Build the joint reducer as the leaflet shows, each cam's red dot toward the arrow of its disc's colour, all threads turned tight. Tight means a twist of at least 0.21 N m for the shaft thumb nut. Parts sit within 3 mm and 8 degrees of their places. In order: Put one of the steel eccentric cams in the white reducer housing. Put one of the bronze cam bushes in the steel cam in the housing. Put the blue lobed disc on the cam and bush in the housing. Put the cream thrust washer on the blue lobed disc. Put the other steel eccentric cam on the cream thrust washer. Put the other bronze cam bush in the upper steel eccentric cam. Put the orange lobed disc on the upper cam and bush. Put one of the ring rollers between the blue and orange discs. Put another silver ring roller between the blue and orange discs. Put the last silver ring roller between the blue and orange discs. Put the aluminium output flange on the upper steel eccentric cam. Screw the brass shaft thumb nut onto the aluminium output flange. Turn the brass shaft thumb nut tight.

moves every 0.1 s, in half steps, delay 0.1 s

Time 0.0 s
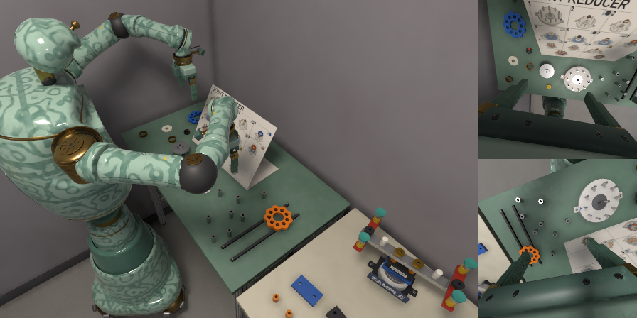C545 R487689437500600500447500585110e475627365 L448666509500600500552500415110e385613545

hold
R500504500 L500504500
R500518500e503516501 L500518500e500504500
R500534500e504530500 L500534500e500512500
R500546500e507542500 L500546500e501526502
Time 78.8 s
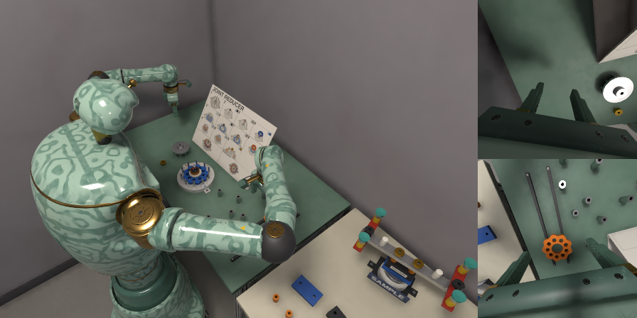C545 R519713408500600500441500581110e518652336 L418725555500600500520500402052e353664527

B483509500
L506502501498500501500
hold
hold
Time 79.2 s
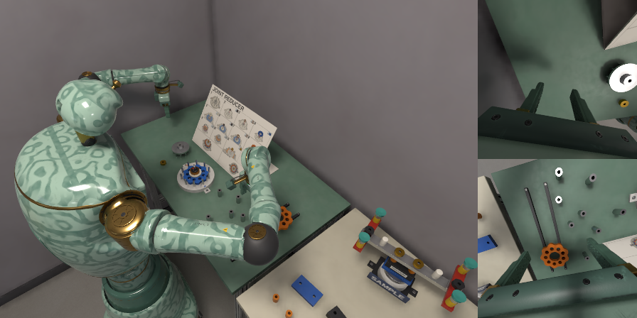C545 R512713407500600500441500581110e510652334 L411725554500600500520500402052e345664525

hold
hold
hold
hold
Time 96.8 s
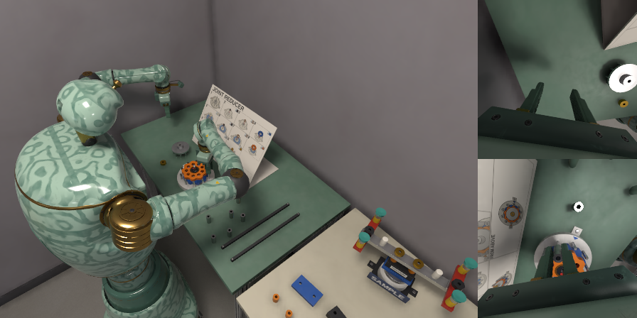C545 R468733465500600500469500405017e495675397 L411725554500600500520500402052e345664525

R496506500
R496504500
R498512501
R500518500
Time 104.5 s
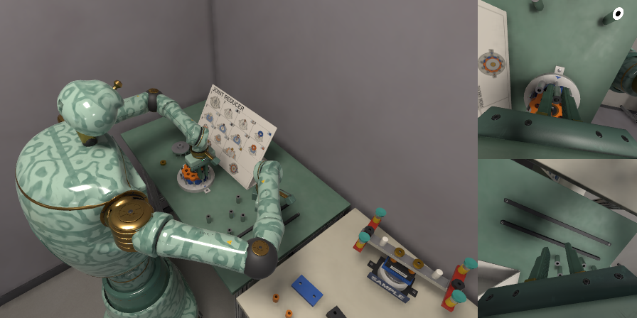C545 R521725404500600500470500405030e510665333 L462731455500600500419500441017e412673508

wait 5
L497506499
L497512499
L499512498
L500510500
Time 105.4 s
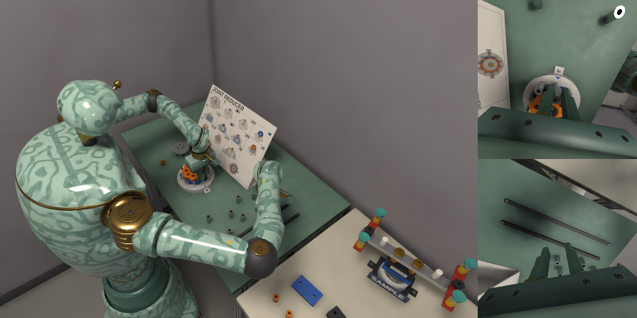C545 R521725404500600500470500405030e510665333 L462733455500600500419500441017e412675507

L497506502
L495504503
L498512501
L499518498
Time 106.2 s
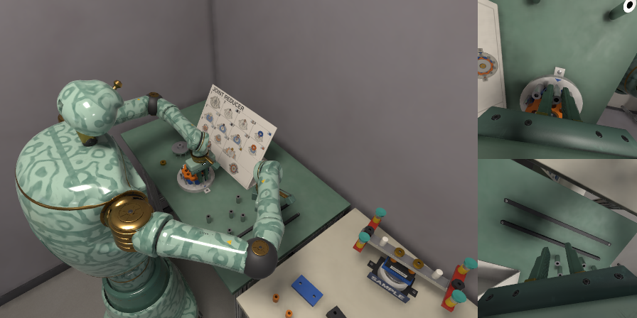C545 R521725404500600500470500405030e510665333 L461737455500600500419500441017e411678507

L499512498
L499522498
L499522498
L499522498
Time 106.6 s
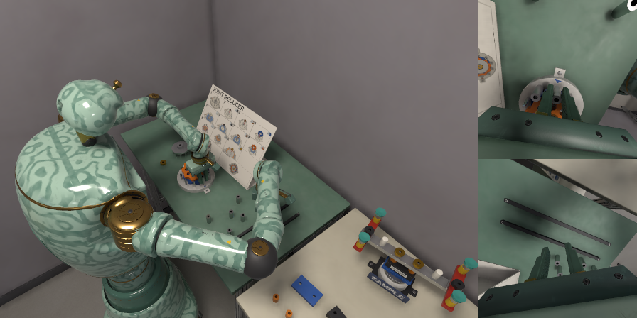C545 R521725404500600500470500405030e510665333 L461739455500600501419500441017e411679507

hold
L497520499
hold
hold
L497500499
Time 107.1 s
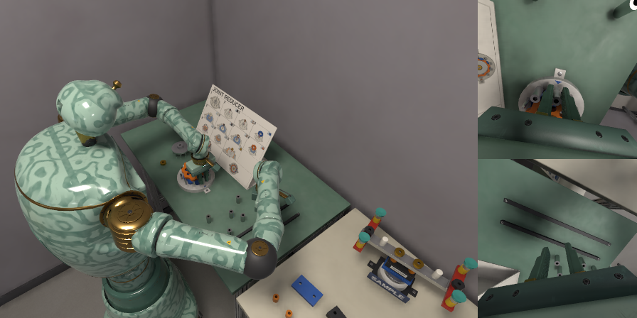C545 R521725404500600500470500405030e510665333 L462740455500600501419501441017e411679507

L499484498
L499472498
L499470498
L499480498
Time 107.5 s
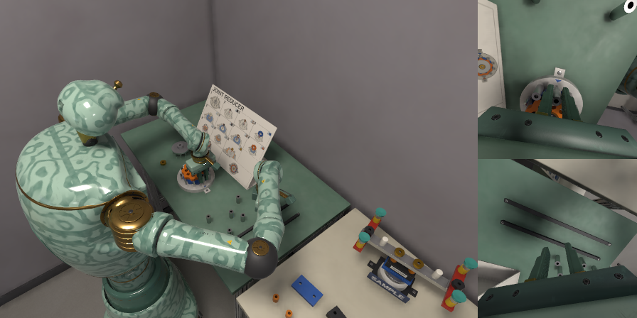C545 R521725404500600500470500405030e510665333 L461737455500600500419500441017e412677507

hold
hold
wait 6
L500496500
L502492499
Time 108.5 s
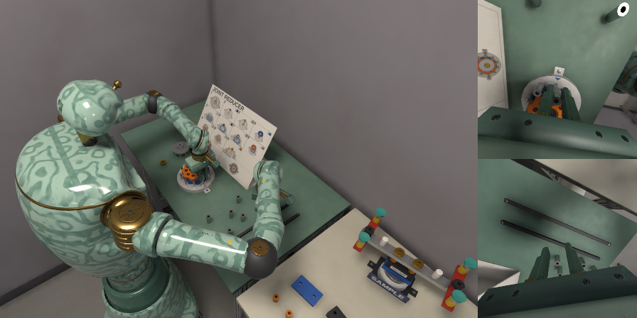C545 R521725404500600500470500405030e510665333 L461734455500600500419500441017e412675507

L502498499
L500504500
L497506502
L495506503
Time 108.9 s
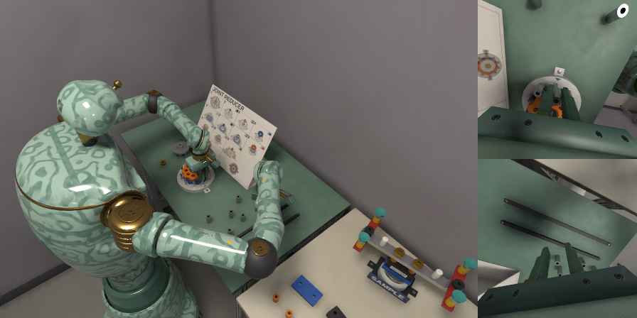C545 R521725404500600500470500405030e510665333 L462734455500600500419500441017e412675507

L498512501
L500518500
L499514498
L499504498
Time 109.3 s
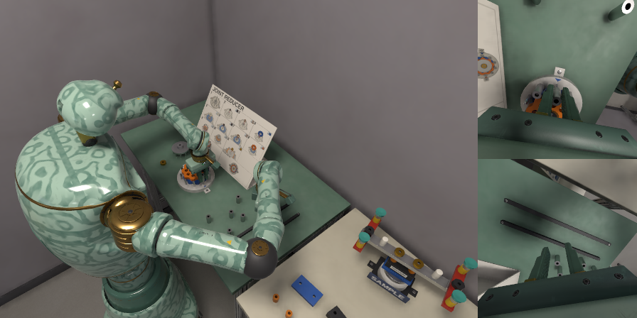C545 R521725404500600500470500405030e510665333 L462737455500600500419500441017e411677507

hold
hold
L500512500
L500522500e497524495
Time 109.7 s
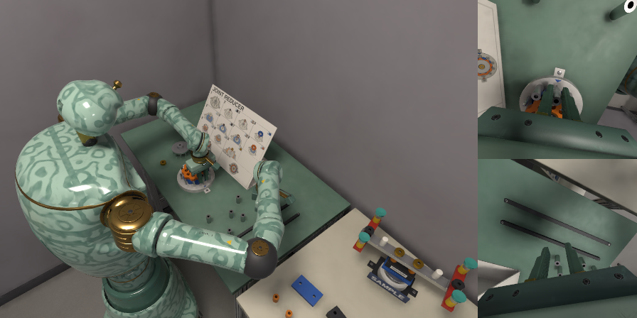C545 R521725404500600500470500405030e510665333 L462738455500600500419500441017e411678507

L500522500
L499514498
L499508498
hold
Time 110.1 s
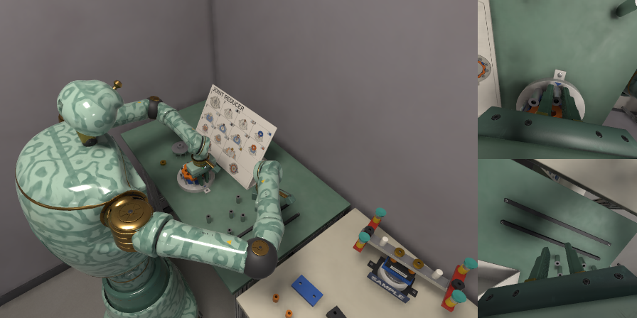C545 R521725404500600500470500405030e510665333 L462742455500600500419500441017e411682506

hold
hold
L500498500500500500516
hold
hold
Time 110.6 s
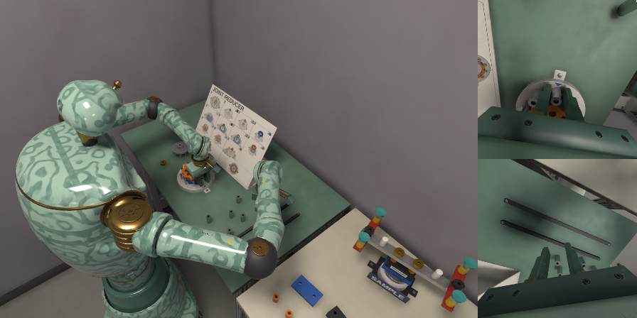C545 R521725404500600500470500405030e510665333 L462742455500600500419500441033e411682506

hold
L497490499
L497470499
L500446500
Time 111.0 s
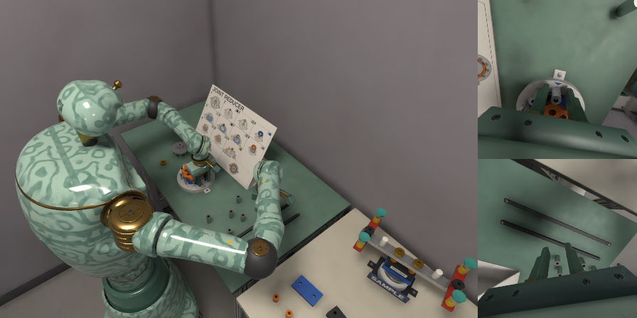C545 R521725404500600500470500405030e510665333 L461741455500600500419500441033e411681506

L500426500
L500428500
L499448498
L500472500
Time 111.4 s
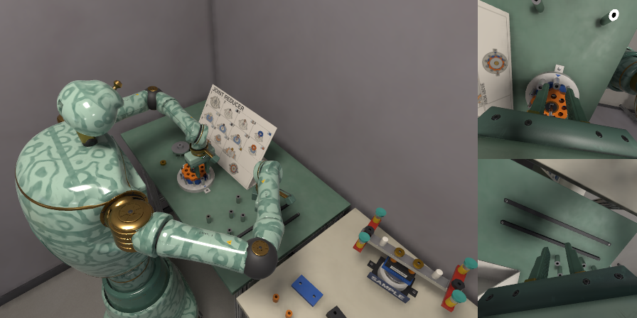C545 R521725404500600500470500405030e510665333 L462727455500600500419500441033e412671508

L500490500
hold
hold
B500501497
B501503488
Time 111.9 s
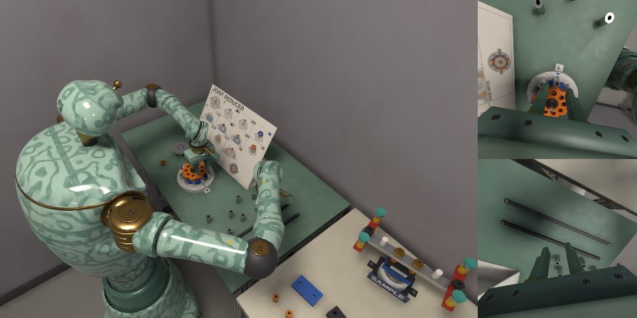C545 R521725404500600500470500405030e510665333 L462725455500600500419500441033e413668508

B502506476
B503509463
B504511451
B504513442
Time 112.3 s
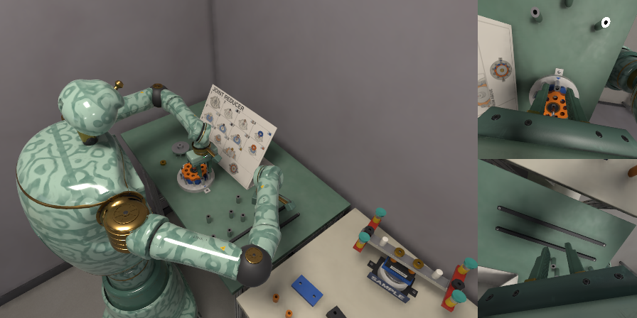C545 R521725397500600500463500407030e505665327 L465725452500600500415500447033e420668508

B505515434
B506517428
B507517426
B507517424
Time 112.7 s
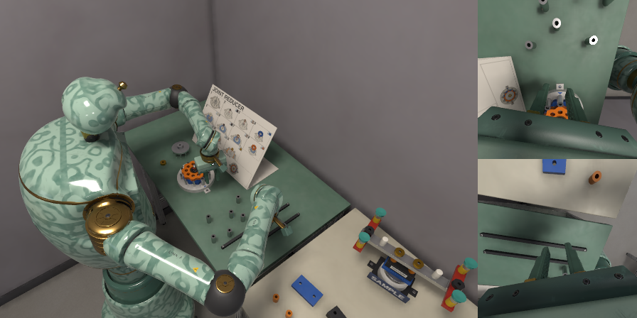C545 R518725377500600500446500416030e488665311 L473725442500600500407500464033e440668506

B506517426
B506516430
B505515435
B504513445
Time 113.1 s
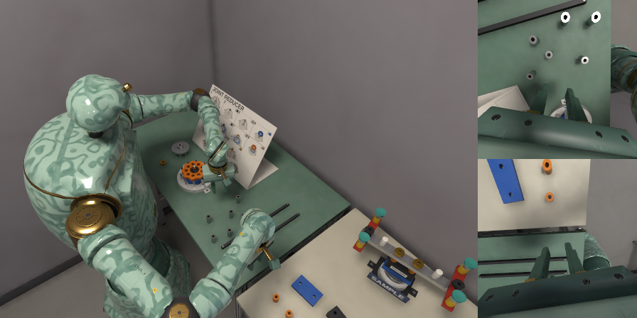C545 R510725356500600500429500430030e466665298 L481725428500600500401500486033e462668499

B504511455
B503508466
B502505479
B500502492
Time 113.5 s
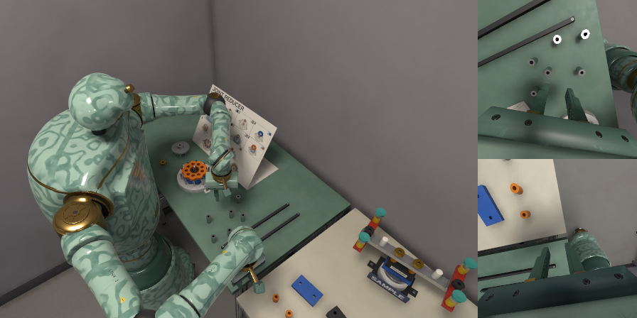C545 R502725344500600500420500441030e451665292 L484725420500600500400500500033e475668491

hold
hold
hold
L499498503
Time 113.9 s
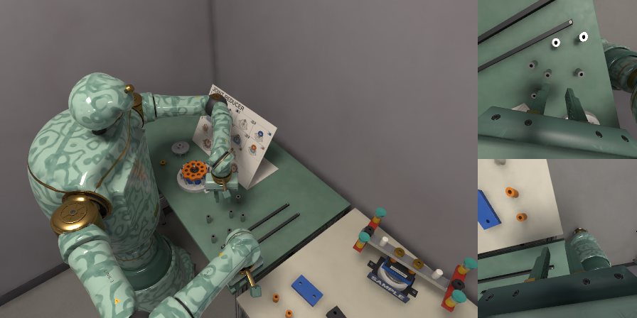C545 R501725342500600500419500442030e449665292 L484725419500600500400500501033e477668491

L500486519496492500500
L503474538493484500500
L506466558492478498500
L507460571490472499500
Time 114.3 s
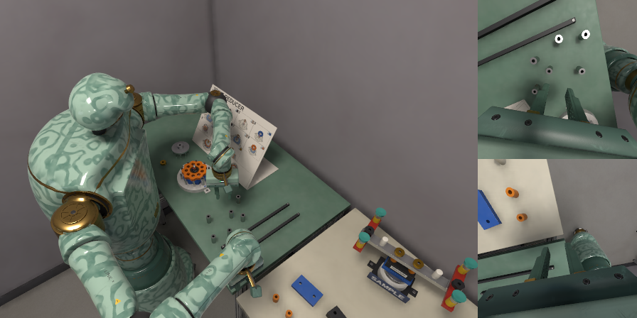C545 R501725342500600500419500442030e449665292 L484722423500600498400500495033e475667496

L507458576490470499500
L508458577492470498500
L508458577492470498500
L508458577492470498500
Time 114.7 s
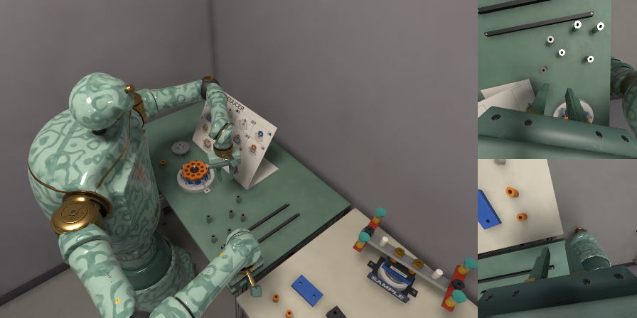C545 R501725342500600500419500442030e449665292 L486713438503600491403500474033e468662514

L508458577492468498500
L508458577493470497500
L508460577493470497500
L508460577492470495500
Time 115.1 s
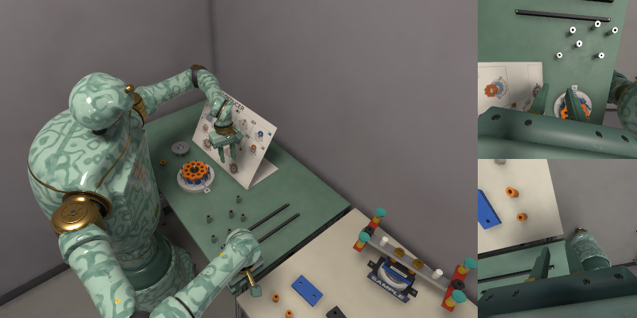C545 R501725342500600500419500442030e449665292 L488705455508599485412500453033e455658530

L509458579494472494500
L511460578494474494500
L511462578494474494500
L511462578494474494500
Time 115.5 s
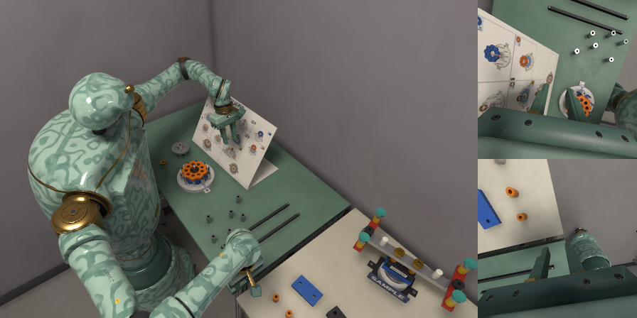C545 R501725342500600500419500442030e449665292 L490696472515597482424500435033e441655540

L512462580494476494500
L514464579496476493500
L515466580496478493500
L515466580496480493500
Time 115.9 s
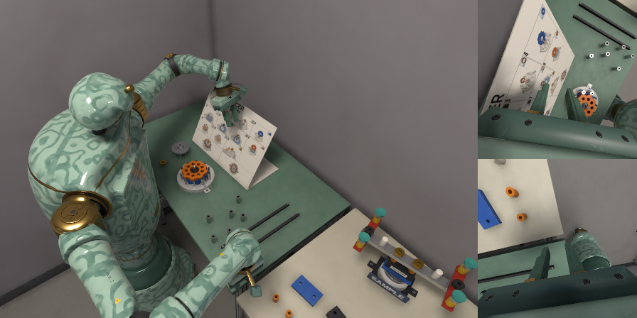C545 R501725342500600500419500442030e449665292 L493688489523595481437500422033e429655546

L515468580496482493500
L516470582496486493500
L518472581496488490500
L519476583496490490500
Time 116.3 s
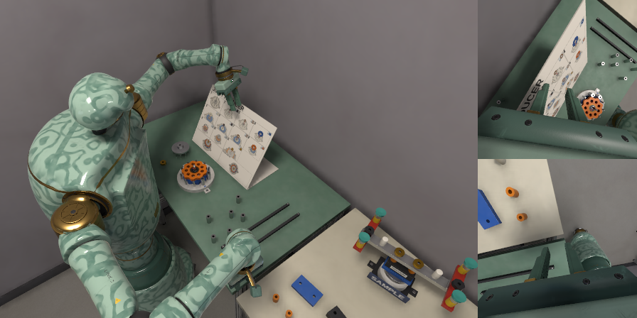C545 R501725342500600500419500442030e449665292 L497681507530593481448499415033e420655549

L519484583497494492500
L518492585497496492500
L513504584496496490500
L508516585496494490500
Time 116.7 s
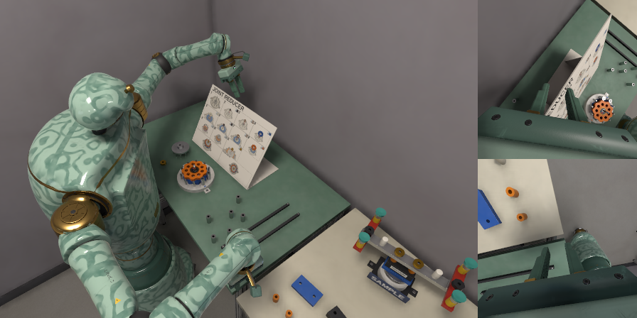C545 R501725342500600500419500442030e449665292 L501677525537591480452500412033e416656550

L504528582497494492500
L500538578497496492500
L496546573499496494500
L491552569500496496500
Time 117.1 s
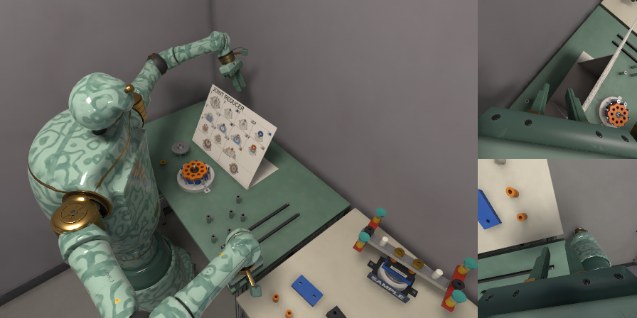C545 R501725342500600500419500442030e449665292 L503683543543588478455500411033e410657551

L488558564499496498500
L487562562500496500500
L486564561
L488562560502498499500
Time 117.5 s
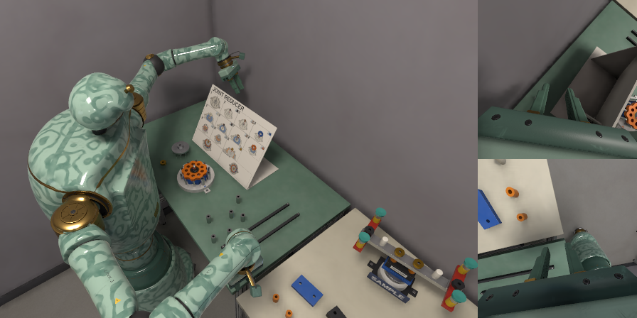C545 R501725342500600500419500442030e449665292 L501696557545587478458499409033e406658552

L487562558502496499500
L487566555
L489570547500498500500
L492576536500498500500
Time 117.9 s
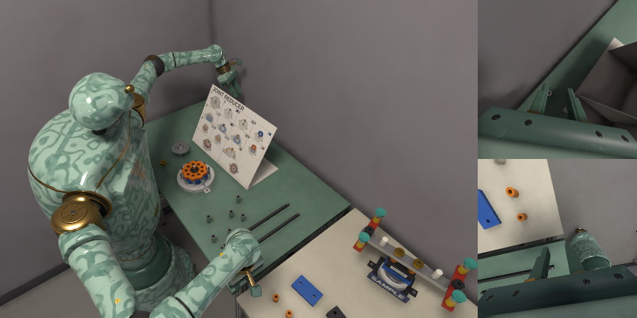C545 R501725342500600500419500442030e449665292 L498710570546587480459500409033e407660552

L495582522
L498582508
L498564501
L499544498
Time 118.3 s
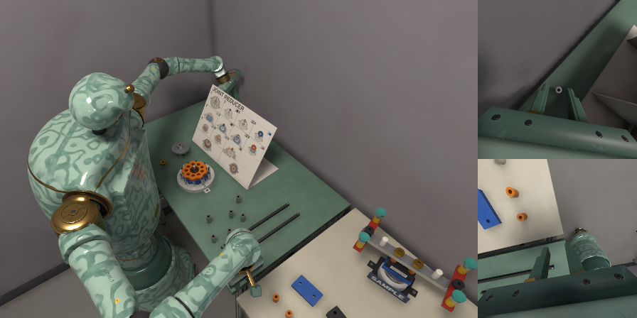C545 R501725342500600500419500442030e449665292 L497727576546587480460500408033e411663551

L499526498
L499516498
hold
hold
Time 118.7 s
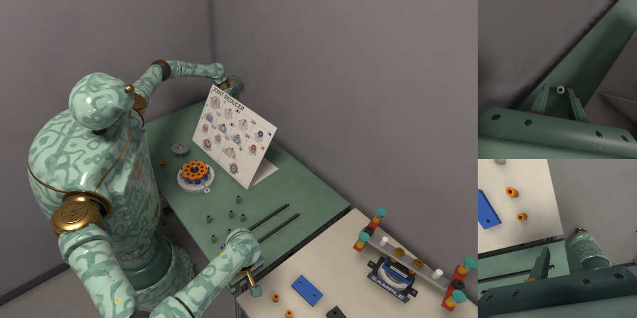C545 R501725342500600500419500442030e449665292 L497734575546587480460500408033e413664551

hold
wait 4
L502498499
hold
hold
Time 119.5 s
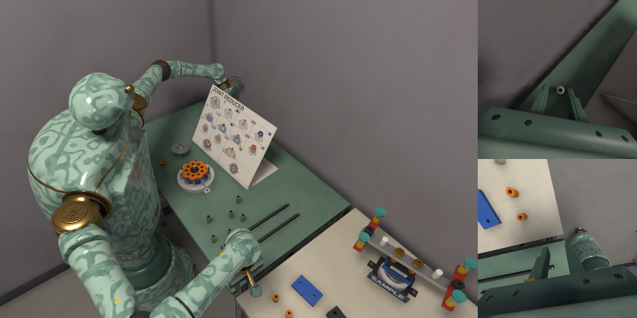C545 R501725342500600500419500442030e449665292 L497734575546587480460500408033e413664551

hold
L496514490
L496530482500498500500
L496540486
L499544494
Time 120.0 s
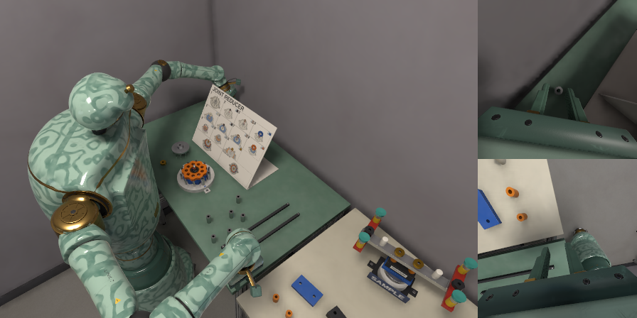C545 R501725342500600500419500442030e449665292 L497738573546587480461500408033e412665551

L499540498
L499530498
L498516501
hold
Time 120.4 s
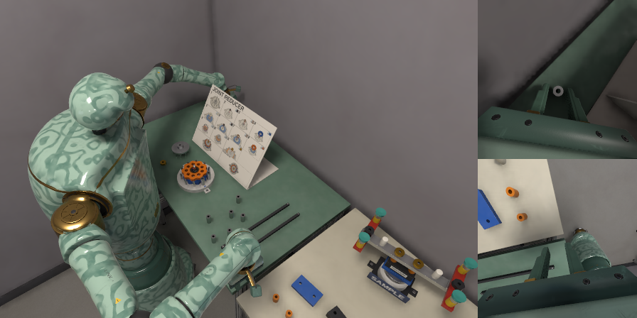C545 R501725343500600500419500442030e449665292 L497746573546587480461500408033e415667550

hold
hold
L500498500500500500467
hold
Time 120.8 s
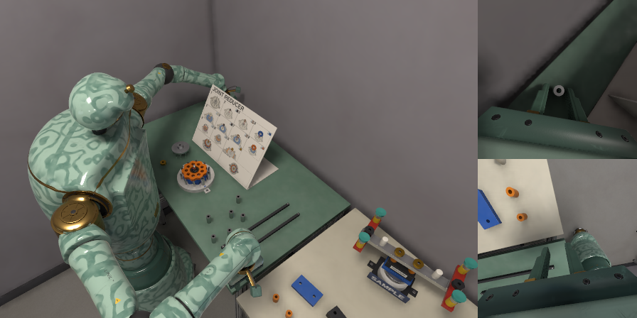C545 R501725342500600500419500442030e449665292 L497747573546587480461500408032e415668550

hold
hold
L499484498
L499458498
